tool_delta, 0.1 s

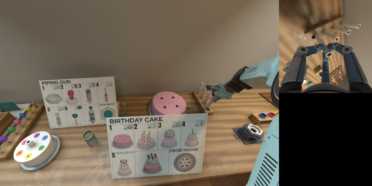R 469 490 501, 12 88 46, 67 -41 62, 13, tips 0 -14 145, 13 7 145, -13 8 146. Base. Head -6 42. Camera 1445, 0 67 74, 100 0 0

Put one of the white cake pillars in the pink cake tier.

R536495475502501495487t500511495i485493492m516491491
